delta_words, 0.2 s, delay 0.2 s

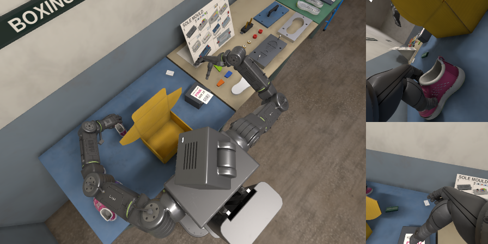R 99 829 642, -46 85 -28, -58 -5 81, 81, tips 13 -10 103, 18 89 104, 3 90 105, -11 90 102, -24 88 86. L -374 1041 431, -1 96 28, -79 17 -59, 34, tips 13 -15 104, 18 -63 105, 3 -62 105, -10 -58 102, -23 -59 91. Base. Camera 1084, 1 92 39, 100 -1 0

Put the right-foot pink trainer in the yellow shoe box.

R right 0t500500500 L left 6 up 33 near 7 close 16t501483496i500511498m500507498r500502500l500501500
